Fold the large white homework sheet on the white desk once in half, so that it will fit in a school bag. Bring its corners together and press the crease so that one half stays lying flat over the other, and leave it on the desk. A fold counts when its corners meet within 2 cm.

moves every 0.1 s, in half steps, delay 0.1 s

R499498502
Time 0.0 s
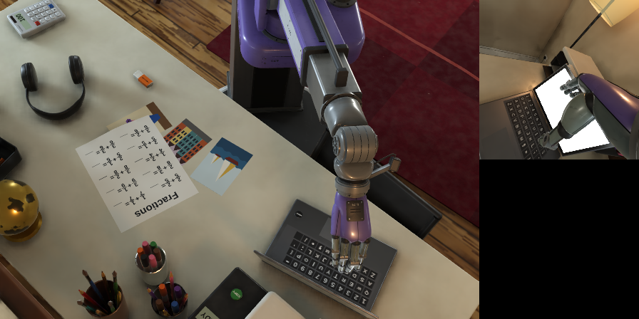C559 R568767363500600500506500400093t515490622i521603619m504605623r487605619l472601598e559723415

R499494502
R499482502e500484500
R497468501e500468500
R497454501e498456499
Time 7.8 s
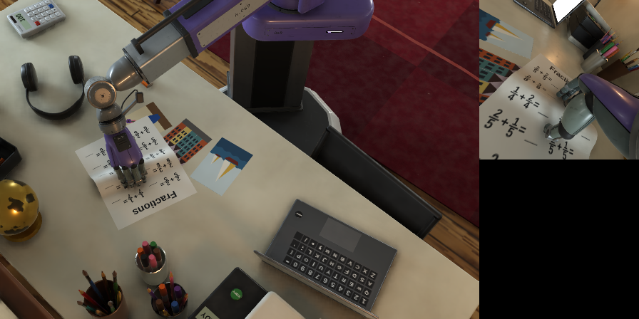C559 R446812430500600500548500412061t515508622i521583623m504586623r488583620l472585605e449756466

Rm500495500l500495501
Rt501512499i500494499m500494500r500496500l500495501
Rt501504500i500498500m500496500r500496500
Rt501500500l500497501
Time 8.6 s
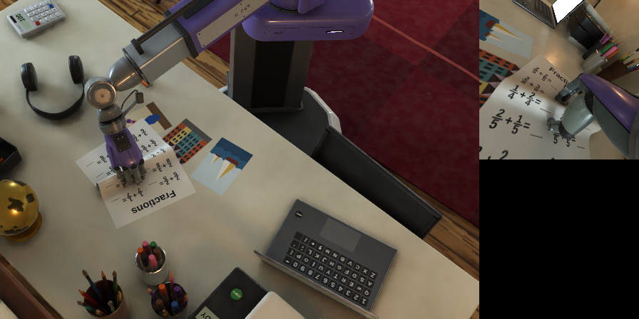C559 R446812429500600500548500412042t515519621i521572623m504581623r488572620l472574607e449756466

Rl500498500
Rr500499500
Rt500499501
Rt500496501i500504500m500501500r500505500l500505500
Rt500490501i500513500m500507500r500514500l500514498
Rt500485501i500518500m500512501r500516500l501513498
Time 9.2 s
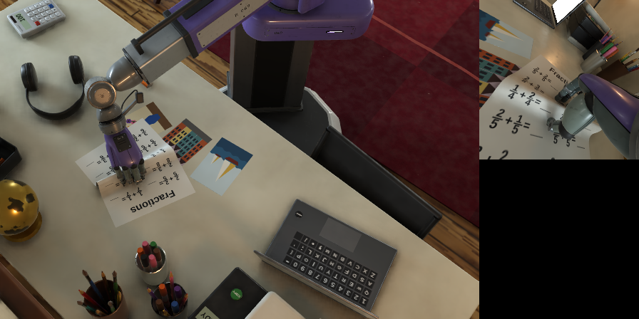C559 R446812429500600500548500412042t515519621i521573623m504579623r488572620l472574608e449756466

Rt500484500i500515499m500512500r500517500l501511497
Rt500485500m500510500l500509497
Rt500488500
Rt500491500i500501500m500504500
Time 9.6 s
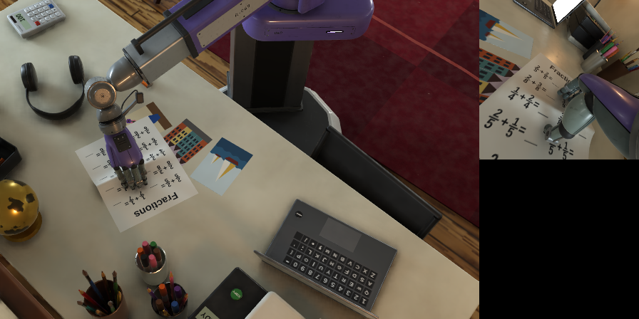C559 R446812429500600500548500412070t515505621i521590623m504592623r488591620l473589604e449756466

hold
R499500502t500501501i500497500m500499500r500498500l500498501
R499492502t501512501i500492501m500496500r500495500l500495502
R502482501t501524499i500488501m500492500r500494500
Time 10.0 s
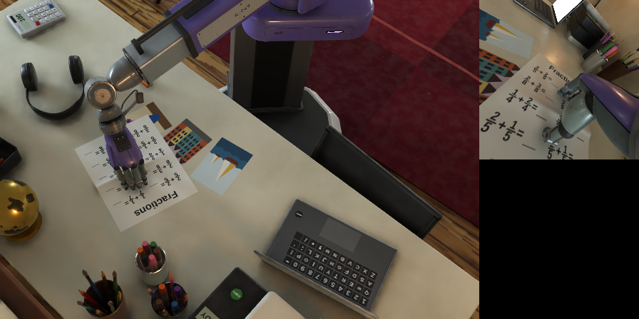C559 R445812430500600500548500412073t515503622i521589623m504592623r488591620l472590604e449756466

R502478501t500499499i500504499m500499500r500502500l500502499
R500484500i500508499m500502500
Rt499486500i500509499m500504500
hold
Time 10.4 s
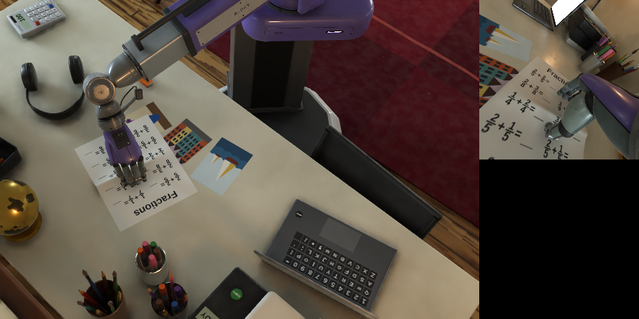C559 R445809430500600500548500412067t515508622i521590623m504590623r488591620l472590604e449753467

hold
R503504499500498500500
R504512497500496500500
R502514496
R501512498
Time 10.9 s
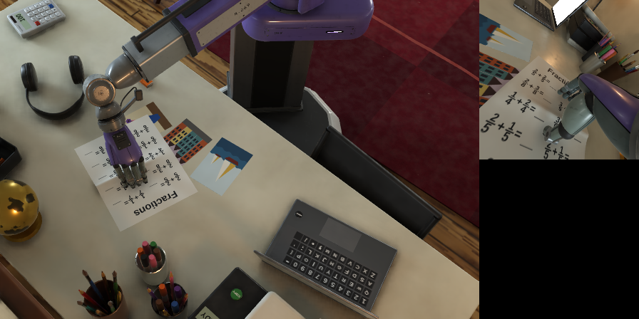C559 R446810429500600500549500413072t515504622i521591622m504591623r488591620l472591604e449754466

R500512500
R502512501
hold
hold
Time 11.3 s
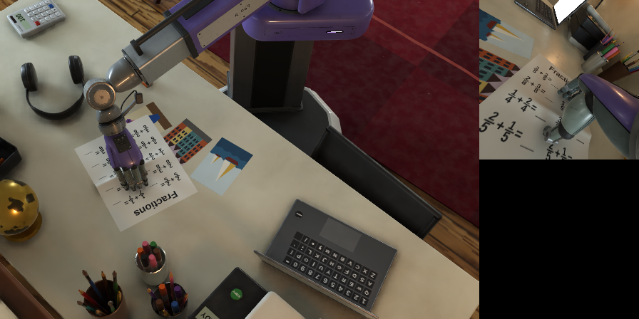C559 R446812429500600500549500413072t514504622i521591622m504591623r488591620l472591604e448756465

Rt501500500
hold
Rt501501500i500495500m500498500l500499501
R500506500t501504500i500492500m500495500r500497500l500496501
hold
Rm500495500l500497501
Rt500504500m500495500r500497500l500501500
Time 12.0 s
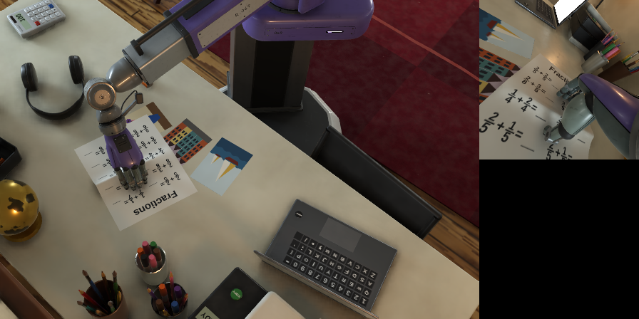C559 R446812429500600500549500413066t515505622i521584622m504589623r488590620l472588605e449756465

Rm500495500r500497500
Rt500504500r500497500l500498501
R500508500t500505500r500497500
hold
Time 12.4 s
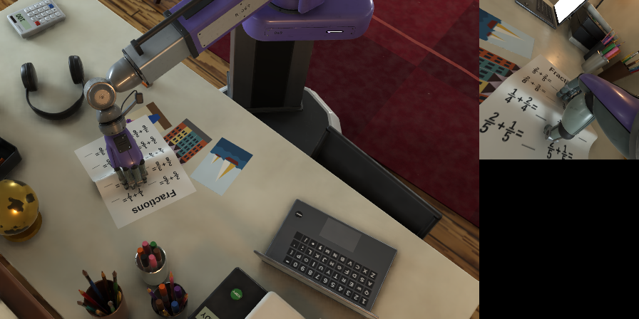C559 R446812429500600501549501413062t515507622i521583622m504585623r488586620l472588605e449756465

Rt501505500i500494500r500494500l500495501
Rt501510499i500491500m500497500r500492500l500493502
Rt501514499i500490500m500496500r500492500l500493502
Ri500493500m500496500
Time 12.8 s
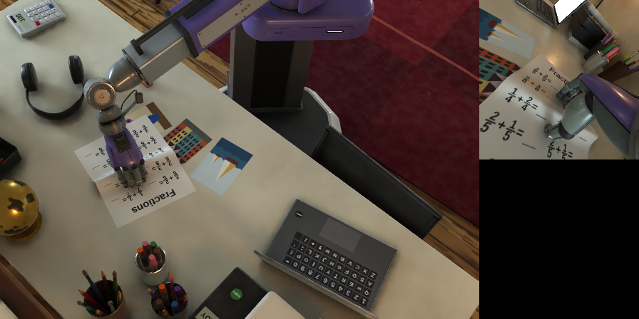C559 R446812429500600501549501413057t515509622i521578622m504584622r488581620l472582606e448756465

Rt500508499i500497500m500496500r500496499l501496501
Rt500503500r500497499
Rt500501500m500497500r500497500l500497500
Rm500496500r500497500l500497500
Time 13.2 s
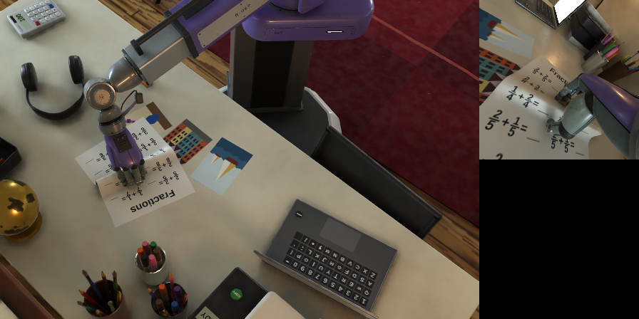C559 R446812429500600500549500413045t515517621i521572622m504581622r488574619l473575608e448756466

Rr500497500l500497500
Rt500499500
hold
R500506500t500501500i500499500m500497500r500499500
R500502500t500506500i500496500m501496500
R500498500t501510499i500494500m501495500
R502494501t501510499m500496500l500499500
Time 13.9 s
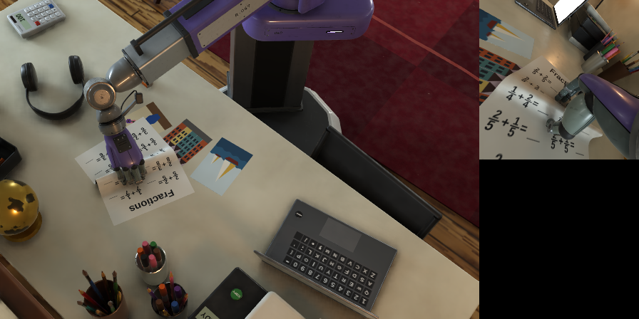C559 R446812429500600500549500413042t515517621i521571622m504578622r488570619l472572608e448756466

R502494501t501509499i500494500m500495500r500497500l500497500
R500492500t500507499i500494499m500495500r500495500l500495500
R500492500t500506499i500494499m500495500r500494500l500494500
R502492501t500506499i500495499m500495500r500495500l500495500
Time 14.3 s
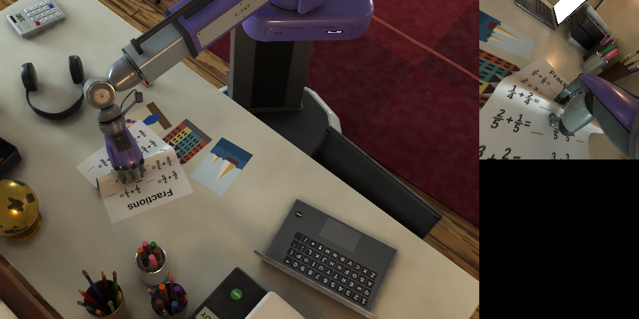C559 R446811429500600500549500413025t516528620i521564623m504572622r488568619l472570608e448755466

R502492501i500496499r500496500l500496500
R500490500t500504500i500496500m500496500r500497500l500497500
R500490500r500497500l500497500
R500488500t500504499i500497499m500497499r500497500l500497500
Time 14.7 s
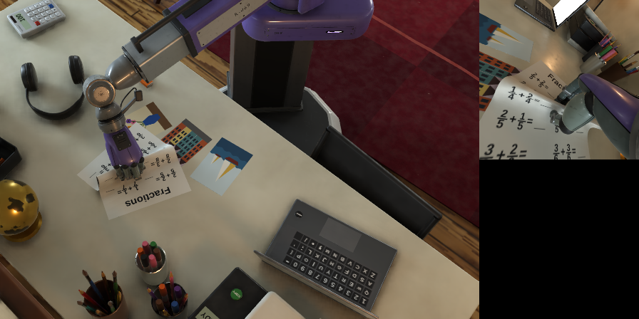C559 R446810429500600500549500413014t516534620i521559622m504567622r488562619l472564608e449754466

R500488500t500504499i500496499m500496499r500496500l500496500
R500488500t500505499i500495499m500496500r500496500l500496500
R502486501m500497500
R502482501t500504499i500497499m500497500r500498500l500498500
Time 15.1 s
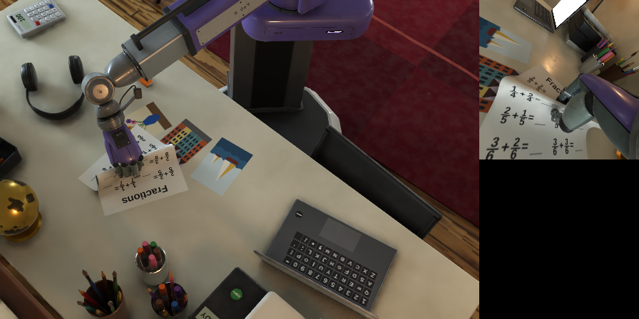C559 R446807429500600500549500413006t516538619i521555621m504563622r488558619l472560608e449752466

R500480500t500504500i500496499m500496500r500496500l500496500
R500478500t500505499m500496500
R500476500r500496500l501496499
R502470501t500506499i499494498m500497500r500496500l501497499
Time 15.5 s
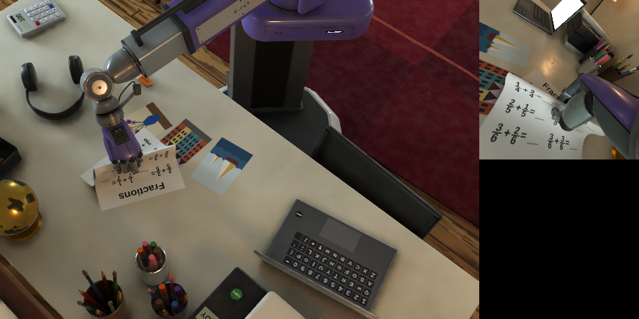C559 R446803429500600500549500413001t516540619i522554621m504558622r488554619l472556607e449748466

R502464501
R500456500498500499500t500506498i499493498m500498500l500498500
R500450500496498495500t500507498m500498500r500498500
R501446494489496490500i500492497l500498500
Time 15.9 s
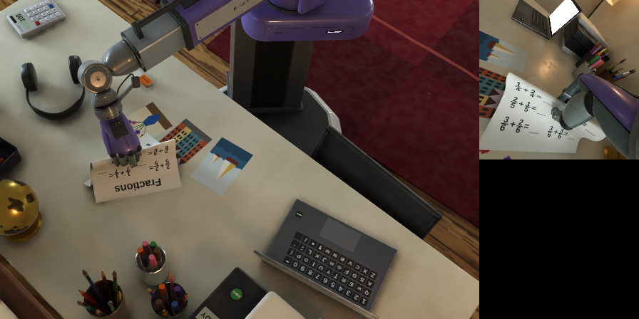C559 R446796429500600500549499413000t516540620i521554621m504555622r488551620l473553607e449742466

R503450486483496485500
R507456474479494480500t501508497m500499499r500498500
R509462464477492479500
R512468455474492475500
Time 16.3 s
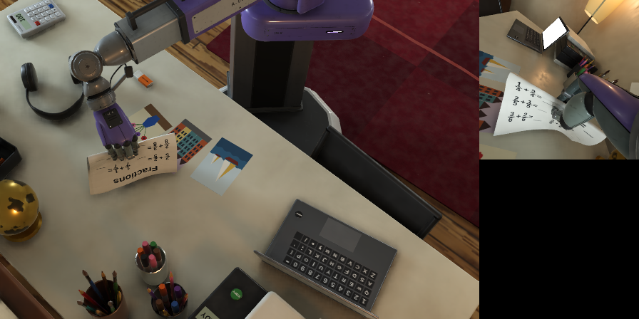C559 R447785426510599489551485416000t516540620i522553621m504554622r488550620l473551606e445737467

R515478449474494475500m500499500
R514492451474494475500
R510502458475494478500
R506508471479494480500
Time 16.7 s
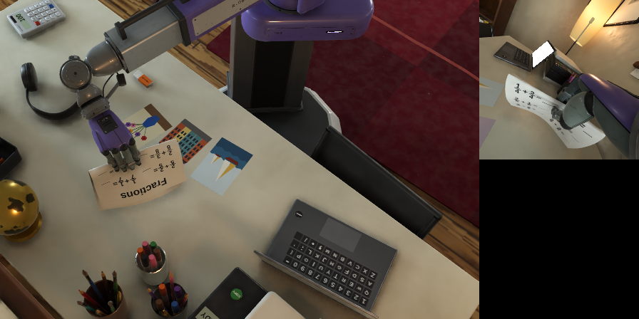C559 R450780415528592472551461423000t516540620i522553621m504554622r488549620l473551606e439742462

R505512482483496485500
R502510492489498490500
hold
hold
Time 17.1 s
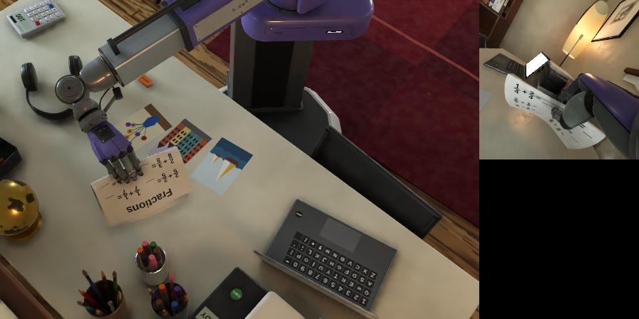C559 R451782410538584462549447431000t516540620i522553621m504554622r488548620l473551606e436750460

R502498501
R498498499
R487498486498500499500
R475498474496498498500
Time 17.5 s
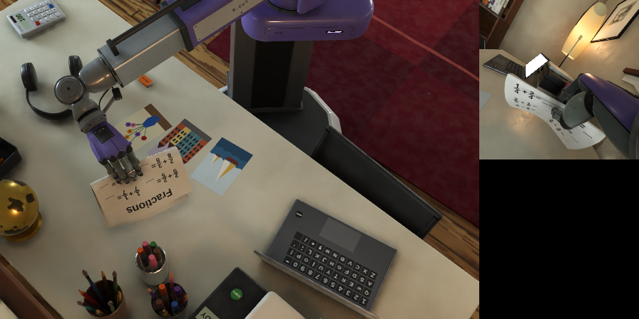C559 R451782409539584462548446431000t516540620i522553621m504554622r488548620l473551606e436750460

R474504473496498495500
R479510480496500495500
R485518490494500495500
R490528502492500494500
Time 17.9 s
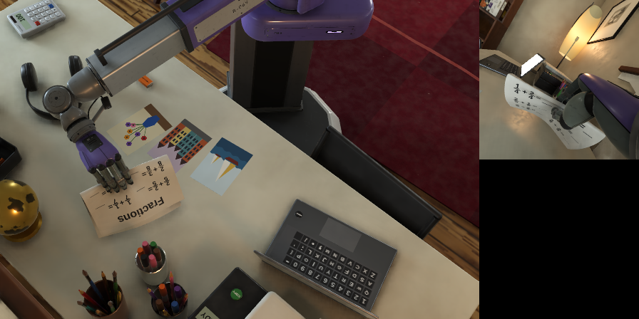C559 R445783404542581459547442433000t516540620i522553621m504554622r488548620l473551606e429753455

R488540514492500494500
R485550524496498495500
R482556531
R479558536
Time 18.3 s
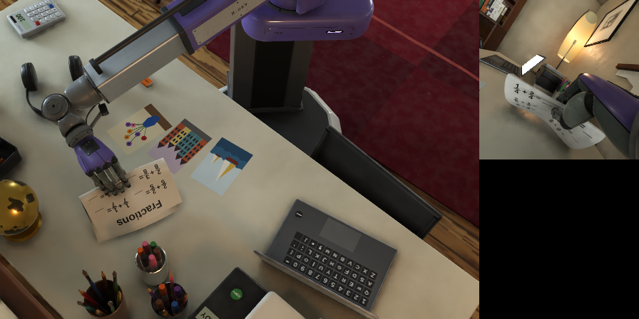C559 R443792408546577456545437437000t516540620i522553621m504554622r488548620l473551606e425763457

R475554539
R478550538
R483538529
R488526519
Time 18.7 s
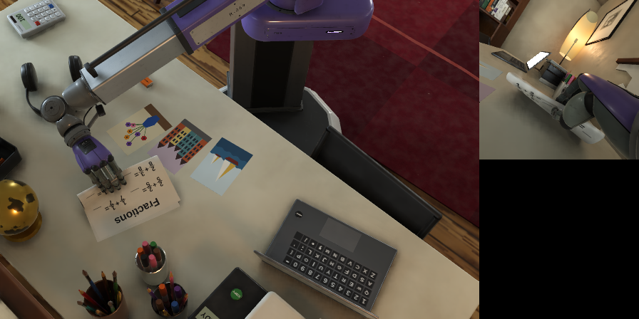C559 R438804416546577456545437437000t516540620i522553621m504554622r488549620l473551606e421774464

R494512511
hold
hold
hold
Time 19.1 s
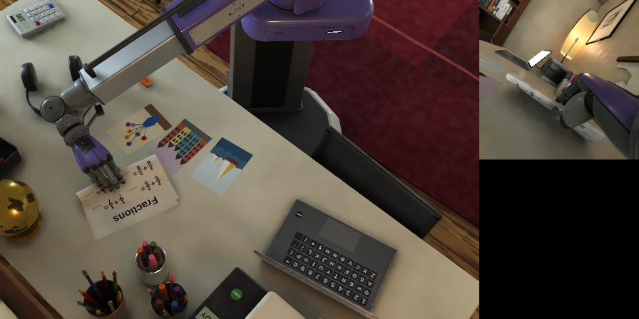C559 R437806417546578456545438436000t516540620i522553621m504554622r488549620l473551606e419777466

hold
hold
R499498502505500503500t500504499i499496499m500502501r499504500l499503501
R498500504510500507500t499489502i499512503m500516503r498516502l496517502
R498500504513502509500t499470503i500530503m500531502r498538502l498532500
